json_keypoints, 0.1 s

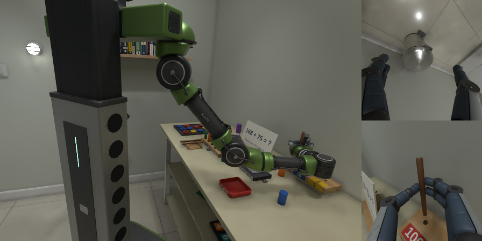R 543 -691 927, 100 -1 0, -1 -100 0, 5, tips 0 -10 144, 12 12 146, -12 12 146. L 442 584 644, -15 26 -95, -95 23 21, 126, tips 0 75 145, 12 -74 147, -12 -74 147. Base. Camera -537 -591 1292, 84 46 -30, 49 -87 5
{"right": {"points": [422.9, -689.3, 927.3, 543.1, -678.6, 927.3, 542.7, -703.5, 927.4], "thumb": [0.0, -10.3, 144.0], "index": [11.5, 11.6, 145.9], "middle": [-11.5, 11.6, 145.9]}, "left": {"points": [460.0, 553.0, 758.2, 372.5, 600.6, 659.1, 511.2, 566.9, 628.1], "thumb": [0.0, 75.2, 145.4], "index": [11.5, -74.1, 146.5], "middle": [-11.5, -74.1, 146.5]}, "base": [0.0, 0.0, 0.000]}

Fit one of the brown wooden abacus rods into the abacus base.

{"right": {"points": [421.9, -688.9, 921.2, 542.0, -680.7, 921.2, 541.7, -700.7, 921.2], "thumb": [0.0, 17.0, 128.2], "index": [11.5, -15.2, 130.9], "middle": [-11.5, -15.3, 130.9]}, "left": {"points": [460.1, 553.1, 758.2, 372.5, 600.5, 659.1, 511.3, 566.8, 628.1]}}
